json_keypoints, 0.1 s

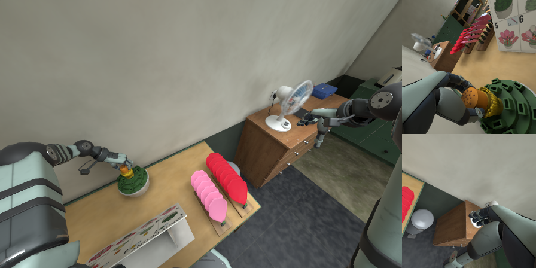R 454 -330 521, 0 0 -100, 100 0 0, 81, tips 13 -10 103, 18 89 104, 3 90 105, -11 90 102. L 486 408 212, 0 0 -100, -27 96 0, 31, tips 12 -17 105, 20 -60 106, 5 -60 106, -9 -35 47. Base. Camera 136 4 825, 71 2 -71, 3 -100 0
{"right": {"points": [454.0, -330.4, 641.1, 403.5, -330.5, 521.1, 504.1, -330.5, 521.0], "thumb": [12.5, -10.3, 103.3], "index": [17.8, 89.0, 104.3], "middle": [3.3, 89.6, 105.3], "ring": [-10.6, 89.9, 102.2]}, "left": {"points": [485.4, 408.6, 332.1, 478.7, 432.9, 212.1, 492.4, 384.1, 212.2], "thumb": [12.2, -16.6, 104.5], "index": [20.2, -60.2, 105.8], "middle": [5.3, -59.7, 105.8], "ring": [-8.5, -35.5, 46.8]}, "base": [0.0, 0.0, 0.000]}

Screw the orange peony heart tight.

{"right": {"points": [454.1, -329.9, 641.1, 403.6, -329.9, 521.2, 504.2, -329.9, 521.0]}, "left": {"points": [485.6, 409.5, 332.4, 471.3, 431.2, 212.5, 499.6, 388.2, 212.4], "thumb": [13.6, -16.8, 104.3], "index": [20.0, -60.6, 105.4], "middle": [5.2, -59.7, 105.4], "ring": [-8.5, -35.1, 47.6]}, "base": [0.0, -0.1, 0.000]}
